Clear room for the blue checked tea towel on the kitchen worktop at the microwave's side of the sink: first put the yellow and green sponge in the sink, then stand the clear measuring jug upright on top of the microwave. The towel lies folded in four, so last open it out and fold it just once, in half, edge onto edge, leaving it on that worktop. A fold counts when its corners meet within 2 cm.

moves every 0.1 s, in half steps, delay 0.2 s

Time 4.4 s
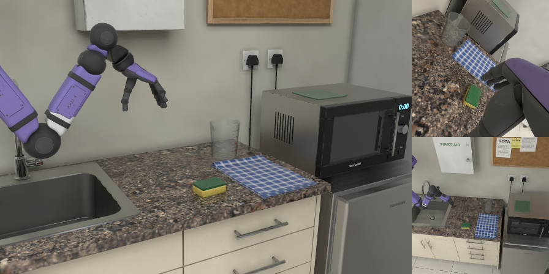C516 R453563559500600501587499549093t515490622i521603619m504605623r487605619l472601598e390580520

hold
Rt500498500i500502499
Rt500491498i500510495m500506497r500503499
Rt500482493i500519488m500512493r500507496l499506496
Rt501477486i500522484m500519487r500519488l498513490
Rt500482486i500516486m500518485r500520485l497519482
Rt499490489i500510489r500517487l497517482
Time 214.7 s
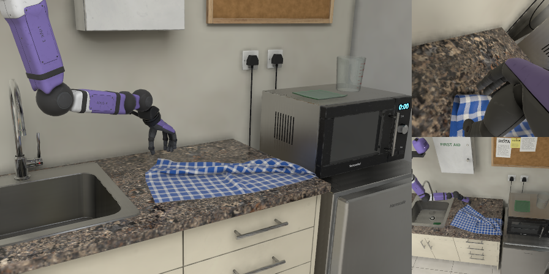C516 R458618622493600502567504574053t515514622i521582623m504582623r487582619l472584606e396553533

R503508497502540501500t500501500i500499500l500499500
R504508495502540501500i500499500l500501500
R505508497500540500500t500506499i500499500m500498500r500499500l500498501
R505508497498540499500t500501500m500499500l500501500
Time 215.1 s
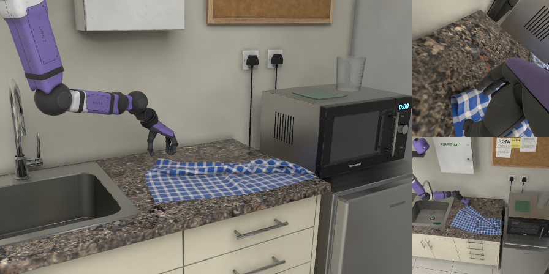C516 R459620621491599506585504553052t515514622i521580623m504581623r487582619l472584606e395553535

R502508499499540498500t500506499i500497500m500498500l500498500
R503508497497540495500t500498500i500499500m500499500r500499500l500498500
R503508497495540494500t500502500i500497500m500498500
R502506499493538494500t500496501i500501500m499500500r500499500l500501500
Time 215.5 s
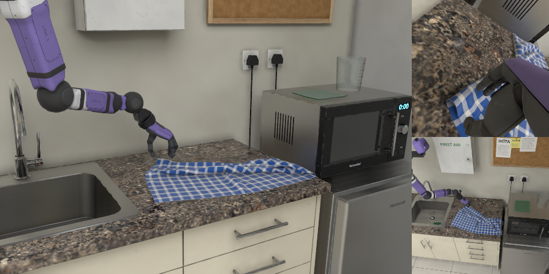C516 R460622621494599509596504527047t515517622i521579623m504580623r487581619l472583606e395552541

R502508499488536492500t500499500m500501500l501498501
R502510499484532491500m500501500
R504504501489520495500l500499500
R502500499494508498500
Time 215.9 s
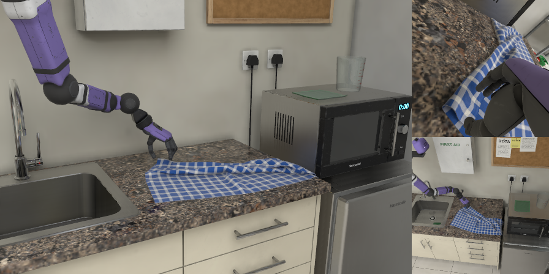C516 R460624620500600505600500499047t515516622i521578623m504579623r487580620l472582606e396548552

hold
R499500502
hold
R498502499
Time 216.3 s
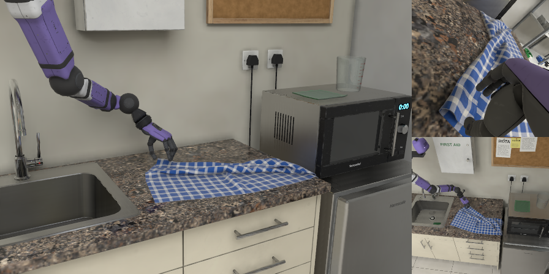C516 R461624620502600500599498490047t515517622i521579623m504579623r487580620l472581607e397545560

R496514501
R492530500
R494534500
R496528501
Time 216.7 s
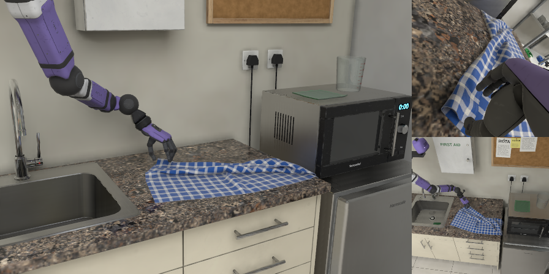C516 R460626620502600500600498490047t515517622i521579623m504579623r487580620l472581607e396544560

R499516502
R500506500
hold
Rt500499501
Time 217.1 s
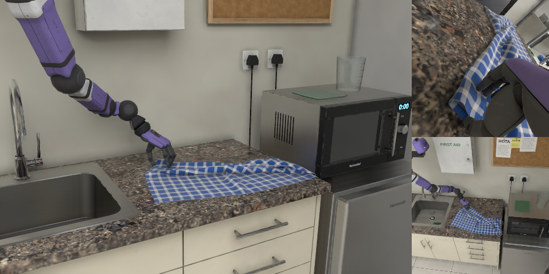C516 R460631620502600500600498491047t515517621i521579623m504579623r487580620l472581607e397543562

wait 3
R501502498
hold
hold
R500504500
R500506500
Rt501500500
hold
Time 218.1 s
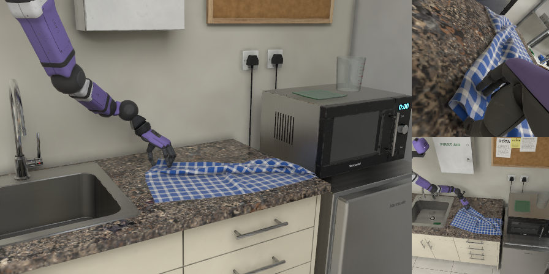C516 R460631620502600500600498491048t514516622i521579623m504579623r487580620l472581607e397543562

hold
R499504498t502501500
R499502498t502503500i500497500m500497500r500497500l500498500
R501500496t502516497i500492499m500495499r500494500l500495501
R505500497t504532490i499483498m500491498l500495501
R507500498t505542482i499476495m500487497r500494500l500495501
R506500500t504532484i499479495m500487497r500494500l500494500
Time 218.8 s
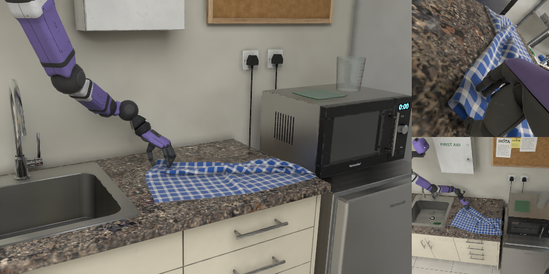C516 R460631620502600500600498491042t515519622i521576623m504577623r487577620l472579607e397543562

R506500500t501515494i500486496m500489498r500492500l500492500
R506500500501500498500t500503501i500490498m500494500r500492500l500492500
R506500502t499497504i500492499m500499501r500493500l500493500
R504500499t498494505i500493499m500500502r500495500l500495500
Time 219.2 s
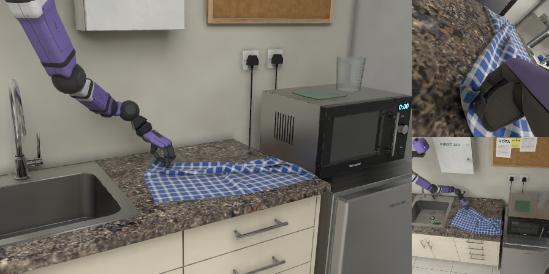C516 R461631620502600500600498491000t518551611i520563621m504562619r487569620l472571608e398543562

R506500500t498491505i500496499m500502501r500498500l500498500
R506500500501500498500t498486507i501505501m500505502r500501500l500501500
R506500500t498483506i501504501m500503501r500502500l500502500
R506500502t499491504i501503501m500499501r500499500l500499500
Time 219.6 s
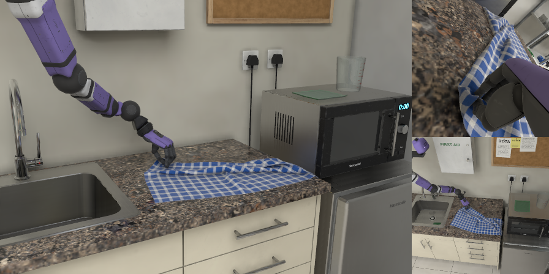C516 R462631620503600500600497490001t516545617i520560622m504562621r487562620l472564608e398543563

R506500500498500499500t500497502i500498500m500497501
R504500499t500503501m500497501r500495500l500495500
R507502498i500497500m500496500
R507502496t501505500m500495500r500494500l500496500
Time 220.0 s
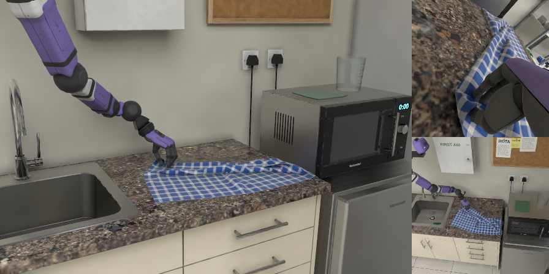C516 R464631620504600500599496491014t514534622i521564623m504563622r487562620l472564608e399542563

R507500496t500505500i500498500m500495500r500494500l501496500
R505500497i500497499m500495500r500494500l501496500
R504500499t500504500i500495499m500495500r500494500l500496499
Rt500505500i500497500m500495500r500494500l500495499
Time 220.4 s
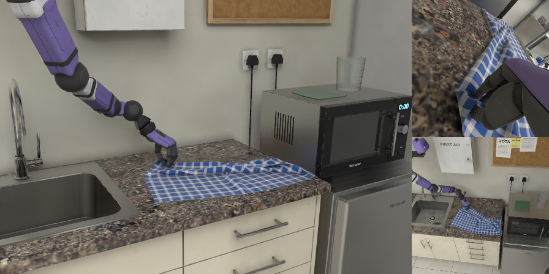C516 R465631620504600499599496491006t515538622i521561622m504557623r487556620l472559608e399542564

Rt500505500i500501500m500495500r500495500
Rt500506499i500496499m500494499l500500501
Rm500494499l500501500
R501498498t500502499l500499500
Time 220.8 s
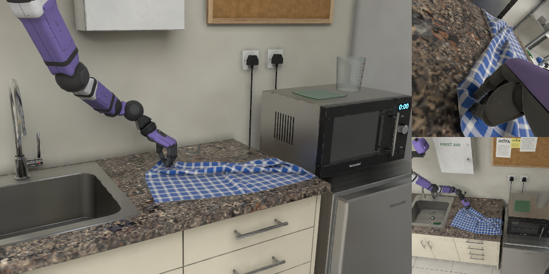C516 R466630620504600499599496490000t515541623i521559622m504553624r487549620l472554607e400542564

R502474494502496501500i500495499l500496499
R503448490503490503500i500495499l500499500
R505432485503486505500i500495499l500497499
R508428481500482508500i500495499
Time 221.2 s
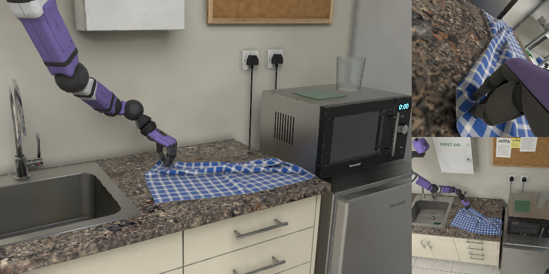C516 R466629619504600500600496491000t515540624i522556621m503551624r487548620l472553607e399543562

R511430472497482510500i499494498
R514438469498484508500t500506498i499498500
R509462478498490506500t502522490i498490496m501492496
R503486490t505536479i498482492m502488493
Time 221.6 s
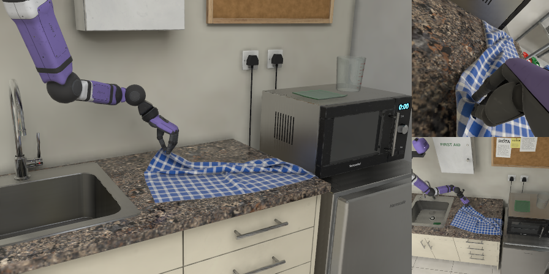C516 R467614615499600500600501503000t515539624i522554621m503550624r487548620l472550606e397549551

R500498500500498500500t507544469i498476488m503485491
hold
hold
hold
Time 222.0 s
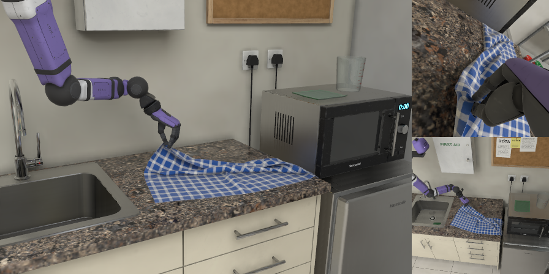C516 R468609612496600500600504508000t516541623i522554621m503549623r487548620l472550606e397550548

Rt507542470
hold
R501496498502500501500
R502474486512496495500
R504450472520490489500
R504436459522488488500
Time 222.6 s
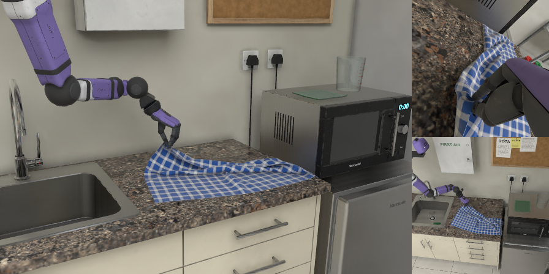C516 R468609612497600500600503508000t516542623i522554621m503548623r487548620l472550606e397550547

R504432459521488487500
R505438449517490486500
R505448441512490487500
R508462433507492490500
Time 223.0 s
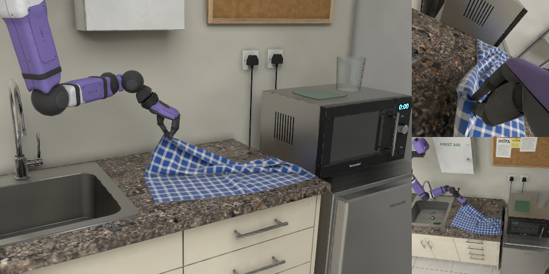C516 R469597606504599514599494515000t516542623i522554621m503548623r487548620l472550606e392554532

R507476429502494492500
R505500426497494495500
R505518428492496498500
R506534431490496499500
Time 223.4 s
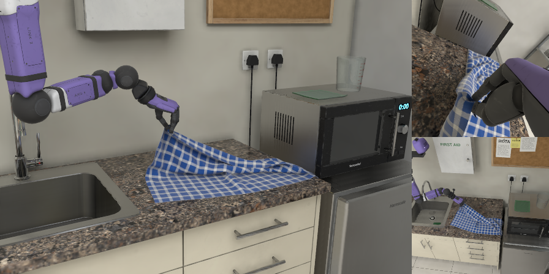C516 R470589593510597520597486520000t516542623i522554621m503548623r487548620l472550606e385555518

R507538435487498500500
R505546435486498504500
R505546441488498505500
R503554440489498507500
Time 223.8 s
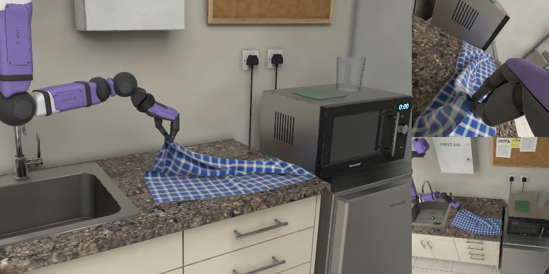C516 R471594578511599513596486524000t516542623i522554621m503548623r487548620l472550606e378555511

R503556447489498507500
R503560449491498510500
R502560451490498512500
R502562451492500512500
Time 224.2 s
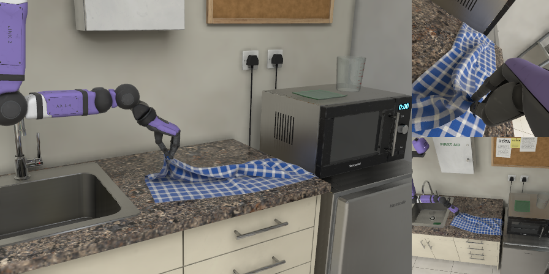C516 R472605566506600505596493526000t516542623i522554621m503548623r487548620l472550606e373554510

R503556457495500511500
R500536471496502507500
hold
R502500501500500500500
